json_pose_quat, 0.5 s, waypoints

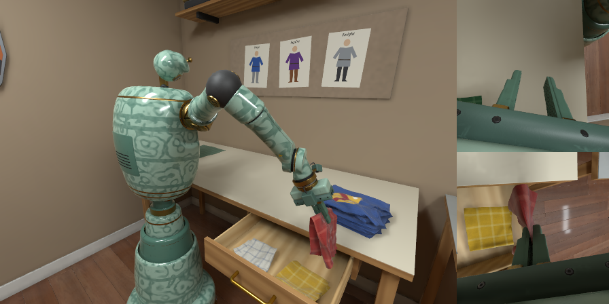R 122 -722 931, 22 -45 -87, 11 -87 48, 3. L 379 263 978, -11 -33 -94, -95 32 0, 35. Base. Camera -505 -884 1320, 72 63 -29, 66 -75 -1
{"right": {"position": [0.122, -0.722, 0.931], "rotation": [0.241, 0.963, 0.080, 0.092], "gripper": 0.003}, "left": {"position": [0.379, 0.263, 0.978], "rotation": [0.143, 0.575, -0.799, 0.105], "gripper": 0.035}, "base": [0.000, 0.000, 0.000]}

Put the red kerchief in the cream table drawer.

{"right": {"position": [0.102, -0.819, 0.891], "rotation": [0.304, 0.941, 0.091, 0.115], "gripper": 0.000}, "left": {"position": [0.378, 0.270, 0.982], "rotation": [0.111, 0.587, -0.797, 0.083]}}
